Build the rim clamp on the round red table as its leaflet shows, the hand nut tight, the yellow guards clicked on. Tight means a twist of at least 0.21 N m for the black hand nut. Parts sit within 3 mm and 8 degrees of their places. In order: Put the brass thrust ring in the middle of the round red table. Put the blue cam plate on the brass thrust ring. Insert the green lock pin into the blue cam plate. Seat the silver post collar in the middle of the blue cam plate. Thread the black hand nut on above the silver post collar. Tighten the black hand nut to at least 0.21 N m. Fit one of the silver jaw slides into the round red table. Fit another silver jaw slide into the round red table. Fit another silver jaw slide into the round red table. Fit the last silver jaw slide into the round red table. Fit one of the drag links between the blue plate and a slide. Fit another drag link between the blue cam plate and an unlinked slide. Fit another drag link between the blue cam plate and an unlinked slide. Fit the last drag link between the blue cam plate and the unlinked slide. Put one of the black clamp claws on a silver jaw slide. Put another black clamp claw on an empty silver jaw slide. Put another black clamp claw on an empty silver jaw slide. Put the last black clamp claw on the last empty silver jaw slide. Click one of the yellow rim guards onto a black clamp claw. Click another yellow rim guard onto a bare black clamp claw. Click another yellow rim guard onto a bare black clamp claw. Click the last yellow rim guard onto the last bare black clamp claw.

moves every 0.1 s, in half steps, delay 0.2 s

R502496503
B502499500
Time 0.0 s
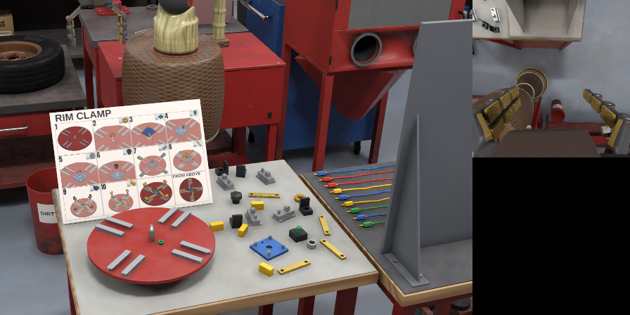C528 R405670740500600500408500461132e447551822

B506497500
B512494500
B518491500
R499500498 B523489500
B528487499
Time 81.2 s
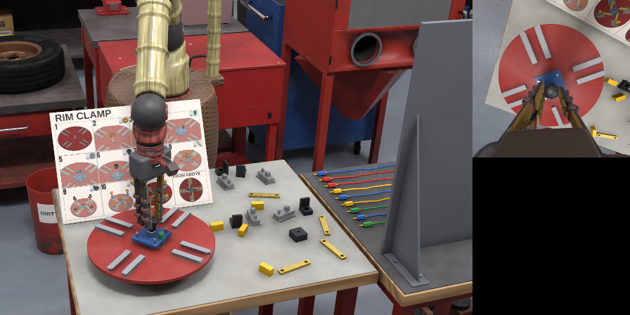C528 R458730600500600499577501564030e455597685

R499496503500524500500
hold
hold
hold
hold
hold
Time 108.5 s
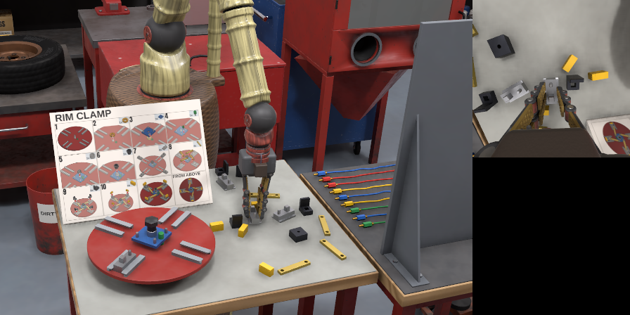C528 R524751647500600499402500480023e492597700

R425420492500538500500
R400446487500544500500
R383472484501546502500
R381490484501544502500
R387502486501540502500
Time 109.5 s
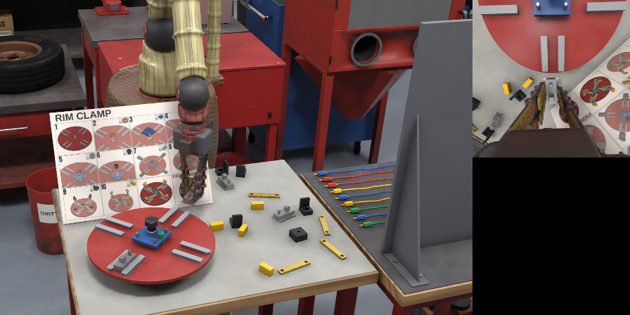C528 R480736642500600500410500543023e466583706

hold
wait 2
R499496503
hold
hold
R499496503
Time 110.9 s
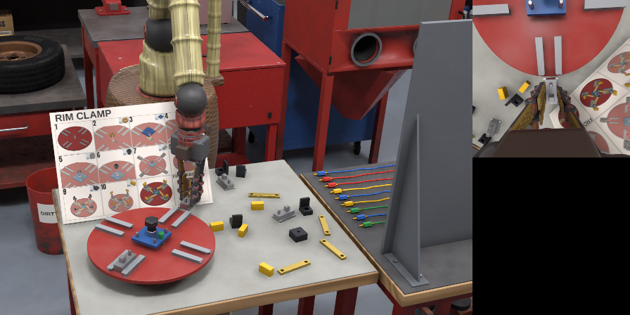C528 R479740642499600501410499544023e466586703

R494496494
R492494488
R489496481
R484496470
R480496463
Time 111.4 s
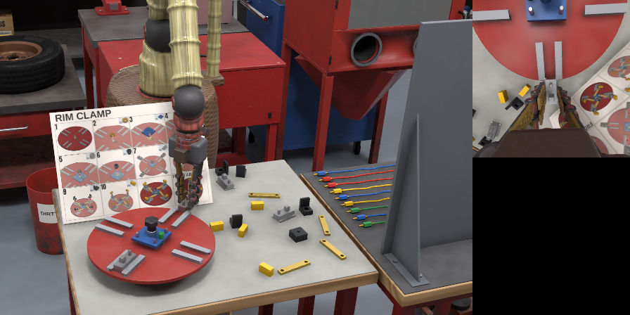C528 R478740639499600500410499544023e465587701

R478496460
R479496461
R483496468
R487496477
R494496487
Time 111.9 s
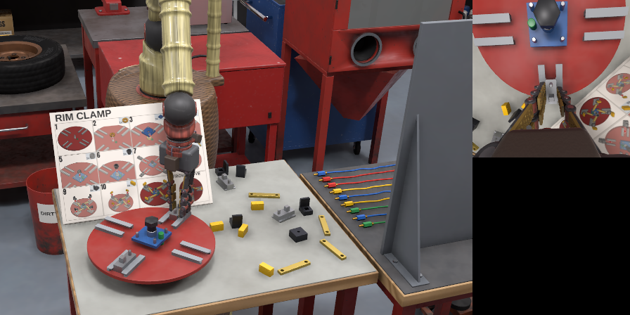C528 R473740628500600501410499544023e463590696

R497496495
R499496498
hold
hold
R498498501500500500510
hold
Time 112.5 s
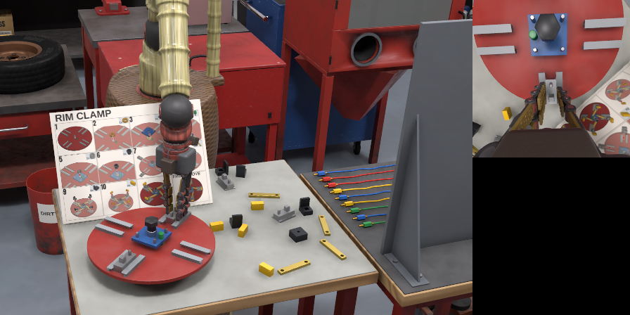C528 R471740625499600500410499544023e462592694

R499496503
hold
hold
hold
hold
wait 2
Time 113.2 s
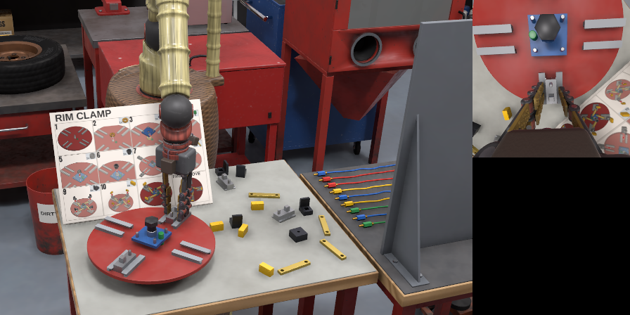C528 R471740625499600500410499544033e462592694

R502474503499496498500
R508450509499492498506
R534442530498484501500
R561452555501474502500
R582474575500468500500
R591494589500462500500
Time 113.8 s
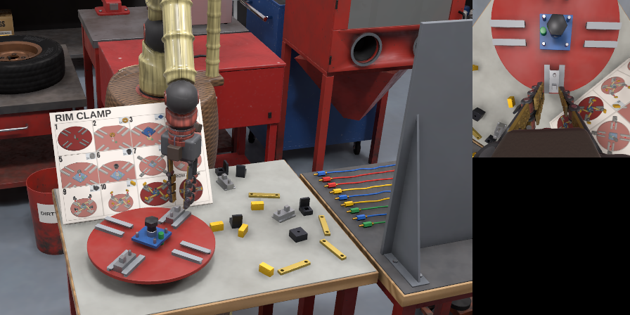C528 R476731629499600499407500536033e463586700

R589512597500458500500
R582520601502456499500
R574524607502456499500
R566526610502456499500
R551528615502456499500
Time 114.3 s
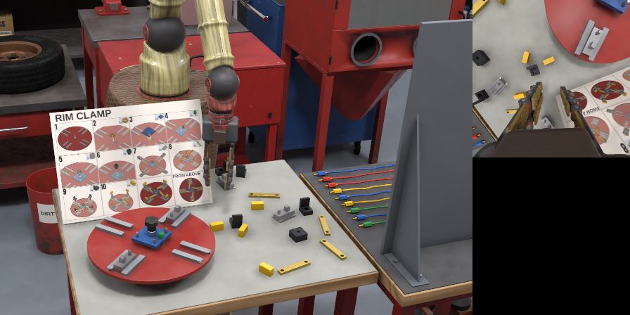C528 R500732654499600499400499499039e474580713

R531528619503458498500
R500526615502462496500
R473528607501468497500
R465528581502476499500
R472524548502486499500
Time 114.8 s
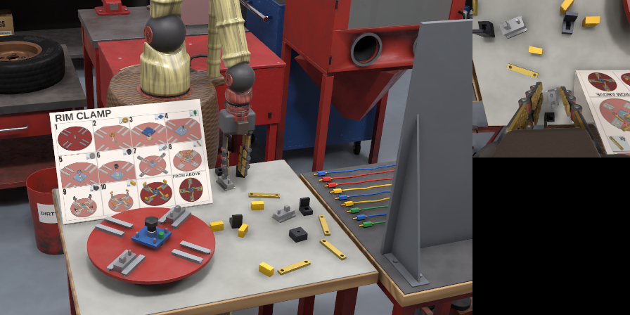C528 R509740685499600498408499461039e481579725

R487514521502494499500
R494504506
R497498502
hold
hold
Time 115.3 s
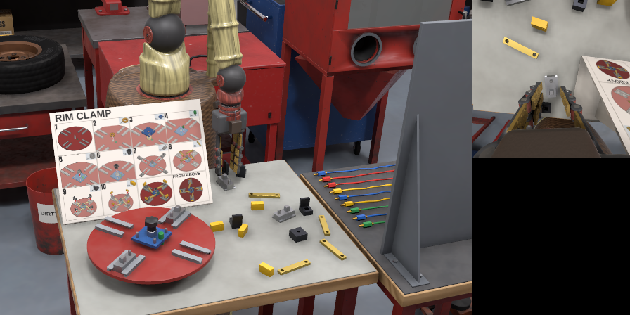C528 R505745694500600499412499452039e480579728

hold
R497516502
R497534502503498501500
R497538502
R499530498
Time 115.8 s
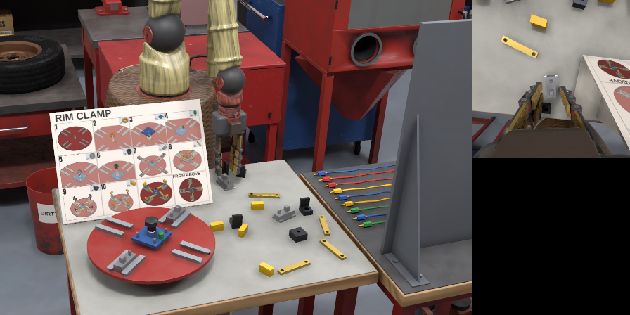C528 R504747695500600499412499452039e481580727

R497516502
hold
R497496502
R497496502499500498474
hold
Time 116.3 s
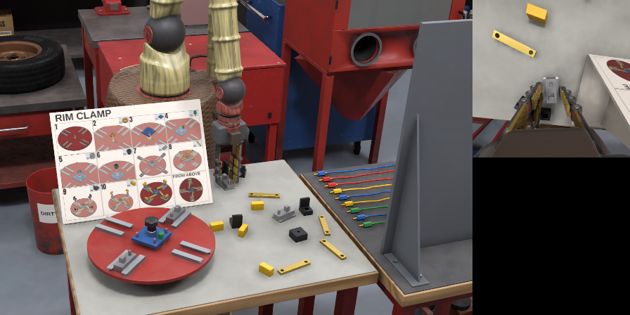C528 R504753694499600500412500452039e485585721

hold
R498498501
hold
hold
hold
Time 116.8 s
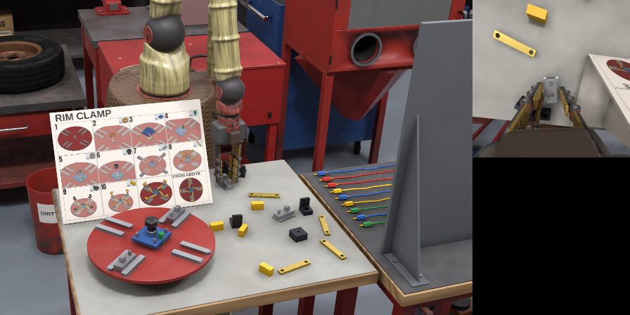C528 R504753694500600500412500452032e484585722

hold
hold
hold
hold
hold
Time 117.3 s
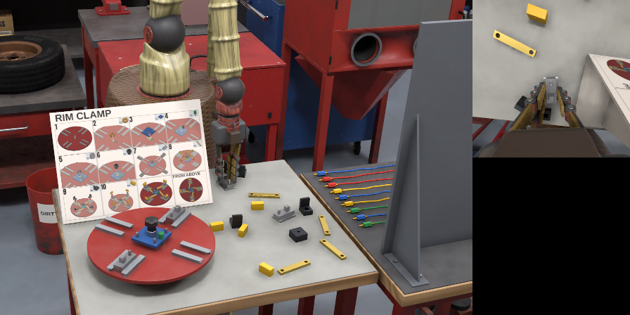C528 R504753694500600500412500452023e484585722

R501476494
R506454484500498500500
R518440459500494500500
R531438436500490500500
R542442412500488500500
R545450398500488500500
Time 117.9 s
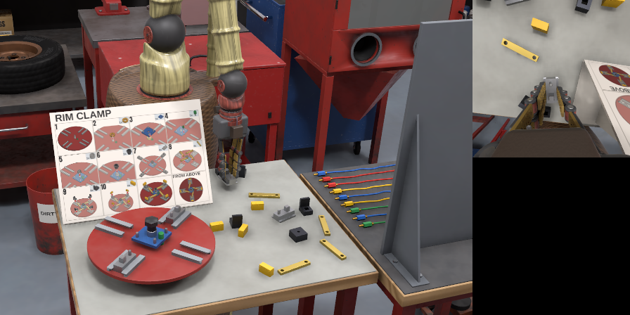C528 R506746690500600500413500450023e482581724

R540456394498488501500
R529460399497488499500
R503462414497488499500
R473462431497490499500
R442466438499490498500
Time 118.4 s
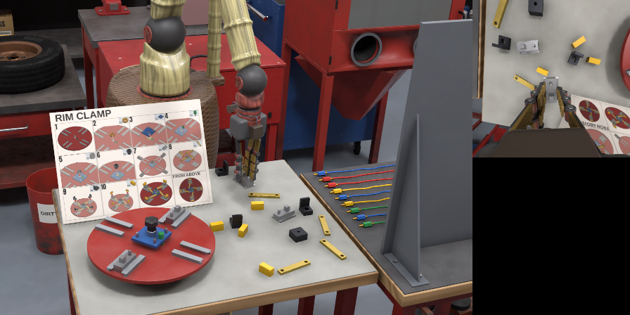C528 R517734663499600501420500440023e483581717

R416470436499488498500
R402478436498486501500
R396488438498484501500
R393494444498484501500
R391498448499486503500
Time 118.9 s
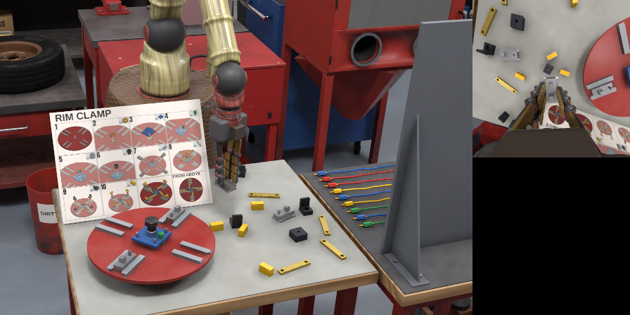C528 R501726645500600500427500432023e474580712

R387502453499486503500
R385504457498486501500
R382504464498486501500
R382504468498486504500
R381504474498486504500
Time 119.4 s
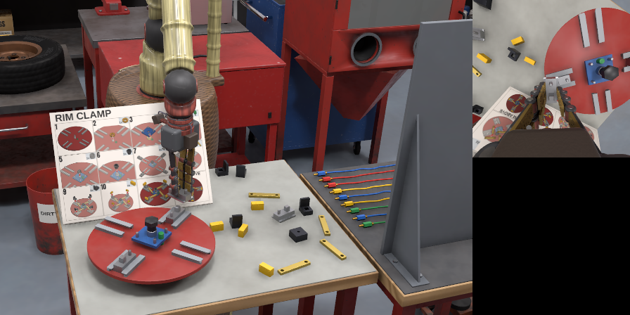C528 R471727630500600500438501422023e460583704

R382504478499486503500
R381506481498486501500
R383512484498488501500
R388518488499488503500
R402526494499490503500
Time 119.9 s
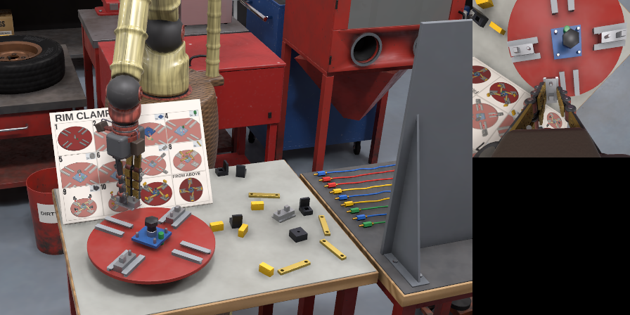C528 R438729623500600500449500414023e445586698

R435530496499494503500
R467528501499496503500
R489516502
hold
hold
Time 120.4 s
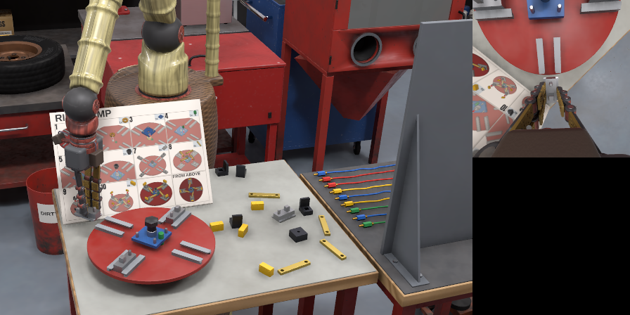C528 R415737621500600500455500410023e434593693

hold
hold
hold
hold
R504494502
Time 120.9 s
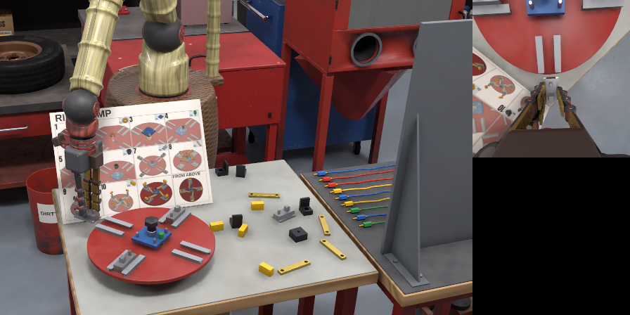C528 R415738621499600500456499410023e434593693

hold
hold
R501496504
hold
R502498503
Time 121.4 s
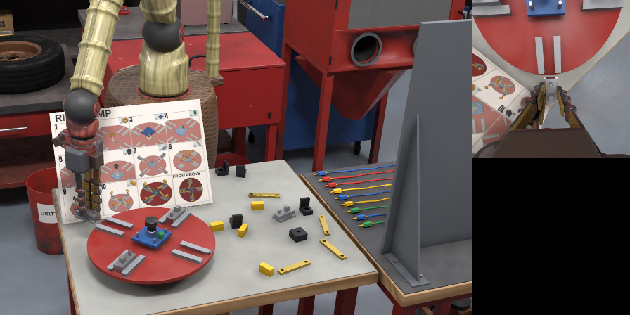C528 R415738621499600500456499410023e434593693

R507504503499498498500
R508506502
R508504502
R507498500
R510496501
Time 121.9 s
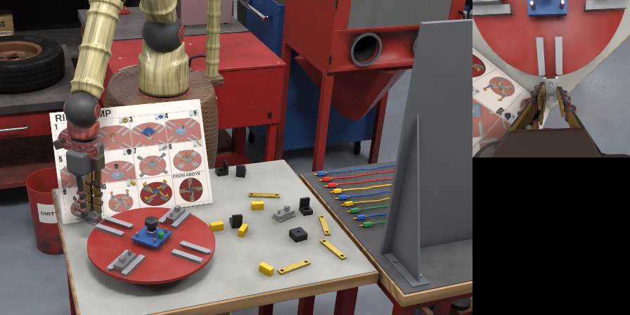C528 R416739620500600499456499410023e434594692

R513494498
R518496495
R525496491
R534496487
R542496484
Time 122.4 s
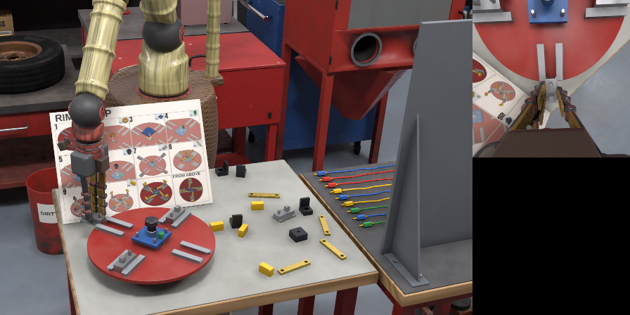C528 R420740619500600499456499410023e435595691

R545496482
R540496485
R531496489
R520496494
R513496498
